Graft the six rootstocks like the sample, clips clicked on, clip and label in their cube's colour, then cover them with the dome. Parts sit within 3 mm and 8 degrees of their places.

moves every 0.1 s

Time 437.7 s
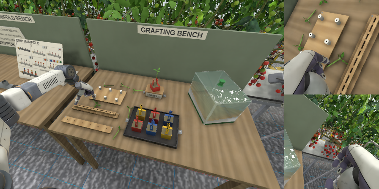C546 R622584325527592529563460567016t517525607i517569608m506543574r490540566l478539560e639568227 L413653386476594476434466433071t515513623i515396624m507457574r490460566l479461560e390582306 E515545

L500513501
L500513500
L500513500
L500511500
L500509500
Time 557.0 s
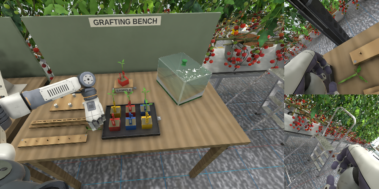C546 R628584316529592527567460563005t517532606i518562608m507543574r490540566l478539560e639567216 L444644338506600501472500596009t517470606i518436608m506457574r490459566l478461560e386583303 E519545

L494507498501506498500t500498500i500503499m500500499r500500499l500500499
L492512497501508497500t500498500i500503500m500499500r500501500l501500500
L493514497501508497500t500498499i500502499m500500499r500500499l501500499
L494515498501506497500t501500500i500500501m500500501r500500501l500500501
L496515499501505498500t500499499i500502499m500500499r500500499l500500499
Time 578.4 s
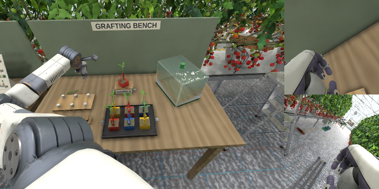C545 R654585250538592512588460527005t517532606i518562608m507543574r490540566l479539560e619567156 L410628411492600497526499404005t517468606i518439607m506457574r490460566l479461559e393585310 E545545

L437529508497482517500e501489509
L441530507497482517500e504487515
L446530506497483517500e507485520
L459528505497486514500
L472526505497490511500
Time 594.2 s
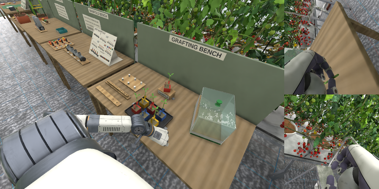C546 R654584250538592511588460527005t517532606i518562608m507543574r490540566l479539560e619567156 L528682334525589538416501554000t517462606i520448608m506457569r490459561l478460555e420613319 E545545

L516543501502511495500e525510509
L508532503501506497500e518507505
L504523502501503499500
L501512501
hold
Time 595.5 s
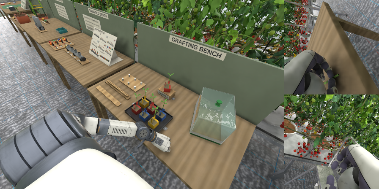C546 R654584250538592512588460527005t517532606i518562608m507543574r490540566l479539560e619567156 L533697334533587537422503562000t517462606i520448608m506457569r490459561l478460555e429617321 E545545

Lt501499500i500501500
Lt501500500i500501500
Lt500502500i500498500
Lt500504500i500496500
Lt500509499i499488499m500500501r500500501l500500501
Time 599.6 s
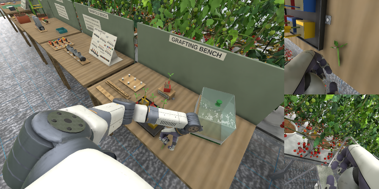C546 R654584250538592511588460527005t517532606i518562608m507543574r490540566l479539560e619567156 L532683327468576443548461421010t518470606i518435608m506457574r490460566l479461559e479613334 E545545

L499502519532478511500e525480509
L500502514530481508500e525483506
L500502508526484506500e523485503
L500502504518489504500e518489501
L500502501509494502500e512492501
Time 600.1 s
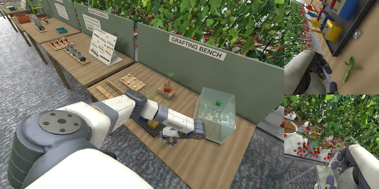C546 R654584250538592512588460527005t517532606i518562608m507543574r490540566l479539560e619567156 L532684333470591470570499429010t518470606i518435608m506457574r490460566l479461559e490605337 E545545

L499502501
hold
hold
hold
hold
L500504501500502500500t500499500i500502499
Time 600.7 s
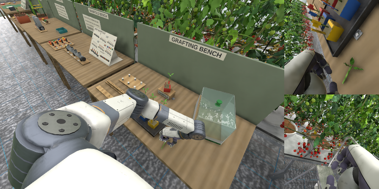C546 R654584250538592512588460527005t517532606i518562608m507543574r490540566l479539560e619567156 L532685333471591470571500429010t518470606i518435608m506457574r490460566l479461559e491604337 E545545

L500508502500503500500t500498499i500503498m500500498r500500498l500500498
L499512503500503501500t500499500i500501500m500499500r499500500l501500500
L499513503500503501500t500498500i500502500m500500498r500500498l500500499
L499514502m500500497r500500498l500499498
L500514501500502500500t500500501i500500501m500500501r500500501l500500501
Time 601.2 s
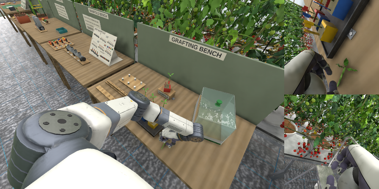C546 R654584250538592511588460527005t517532606i518562608m507543574r490540566l479539560e619567156 L532690334468590471568501426006t518468606i518438607m506457572r490460564l479461558e493606335 E545545

L500514500t500498499i500502499m500500501r500500501l500500501
L500513500t500499500i500499500m500500502r500500502l500500502
L500512500t499500500m500500501l500500501
L500510500t500501501i500499501
L500508500t500501500
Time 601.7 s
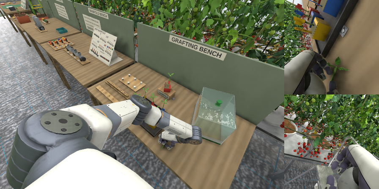C546 R654584250538592512588460527005t517532606i518562608m507543574r490540566l479539560e619567156 L532696334468590472567500426006t517468606i518438608m507457574r490460566l479461560e494609332 E545545

L500505500
L500503500m500500501
hold
hold
Lt500495500i500505500
hold
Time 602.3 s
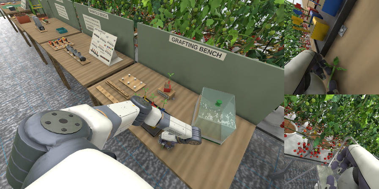C546 R654584250538592512588460527005t517532606i518562608m507543574r490540566l479539560e619567156 L532697334468590472567501426003t517466606i518440608m507457574r490460566l479461560e495609332 E545545

Li501505500
Li501505500
Li501505500
Lt500504500i500505500
Lt500502500i499500500
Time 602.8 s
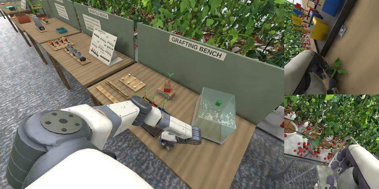C546 R654584250538592512588460527005t517532606i518562608m507543574r490540566l479539560e619567156 L532697335468590472567500426000t517464606i519446608m507457574r490460566l479461560e495609332 E545545

Lt500499499i500500499m500500498r500500498l500500498
L501500500t500497499i500501499m500500497r500500497
Lm500500497l501500497
L500498500m500500497r500500497
L500496500m500500497r500499498l501499498
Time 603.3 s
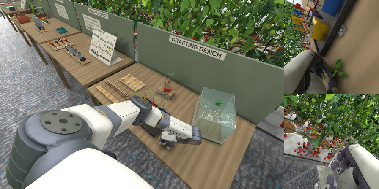C546 R654584250538592512588460527005t517532606i518562608m507543574r490540566l479539560e619567156 L532697334468590472567500426000t517464606i519447607m507457571r490460563l479461557e495609332 E545545

L500494500
L500492500t500498500r500499499l500499499e499494506
L500489500i500502500m500500499
L500486501
L500485500
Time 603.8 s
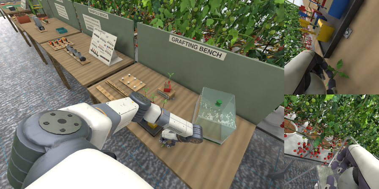C546 R654584250538592512588460527005t517532606i518562608m507543574r490540566l479539560e619567156 L532692334468590472567500426000t517463606i519447608m507457568r490459561l479460555e494606334 E545545

L500486500t501498499
L500490500t501497499i501502499
L500495500
hold
hold
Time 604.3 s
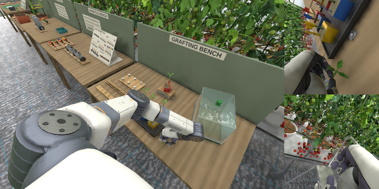C546 R654584250538592512588460527005t517532606i518562608m507543574r490540566l479539560e619567156 L532688335468590472567500426000t518463606i520447608m507457568r490459561l479460555e493605336 E545545

L499492501
L498482502501500498500
L495467508506500494500e482477521
L491455513511499489500e473467529
L486445521515498484500e460460533
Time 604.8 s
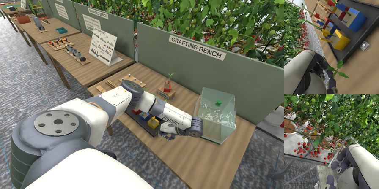C546 R654584250538592512588460527005t517532606i518562608m507543574r490540566l479539560e619567156 L530675338477595481567501426000t518463606i520447608m507457568r490459561l479460555e486598343 E545545

L482442526517498481500e451463529
L478443533519499479500e444466523
L477449536520499479500e442470516
L475457539521498478500e439475509
L475465541522498477500e439480502
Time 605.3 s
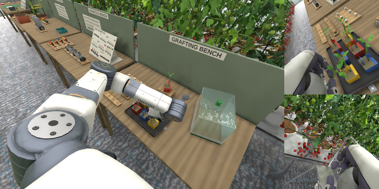C546 R654584250538592512588460527005t517532606i518562608m507543574r490540566l479539560e619567156 L522653354509599509569500428000t518463606i520447608m507457568r490459561l479460555e460582353 E545545

L474475543523498476500
L475485541522499477500
L479496534518499481500
L484503527515499484500
L488507522513499486500e472514486
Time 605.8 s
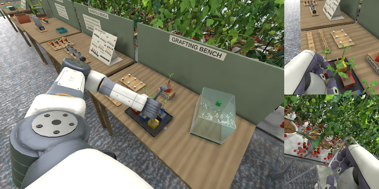C546 R654584250538592512588460527005t517532606i518562608m507543574r490540566l479539560e619567156 L512646374543580542571499430000t518463606i520447608m507457568r490459561l479460555e437577350 E545545

L490510520512499487500e471527480
L490514517511499489500e472538474
L490516515510499490500e475539472
L490518514510499490500e477541468
L491521514510499490500e481544463
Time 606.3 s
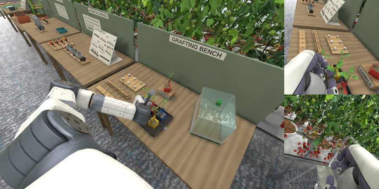C546 R654584250538592512588460527005t517532606i518562608m507543574r490540566l479539560e619567156 L509651382554565554571498430000t518463606i520447608m507457568r490459561l479460555e424593339 E545545

L493526512509499490500e485549456
L493527508507499493500e492541462
L494523504e497527474
L498514501
hold
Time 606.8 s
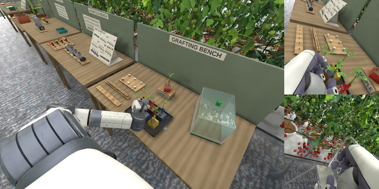C546 R654584250538592512588460527005t517532606i518562608m507543574r490540566l479539560e619567156 L506661386559554560572498430000t518463606i520447608m507457568r490459561l479460555e421609324 E545545

L501502500
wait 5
L501500500
hold
hold
hold
L500501500
L500503500500500501500e500506495
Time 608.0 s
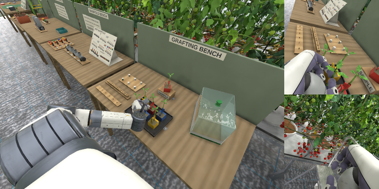C546 R654584250538592512588460527005t517532606i518562608m507543574r490540566l479539560e619567156 L506661386559554560572498431000t518463606i520447608m507457568r490459561l479460555e421609324 E545545

L500504500e500508492
L499504499e499508491
L499503500e499506492
L500503499e500507492
L500503500e500508492
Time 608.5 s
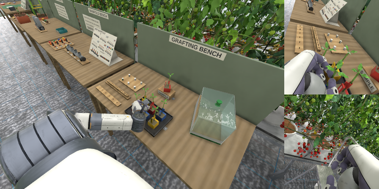C546 R654584250538592512588460527005t517532606i518562608m507543574r490540566l479539560e619567156 L506663386559555560572498431000t518463606i520447608m507457568r490459561l479460555e421613320 E545545

L500505500e500508492
L500506501e501508491
L500506500e502508491
L500506500e501507491
L500505499e501507491
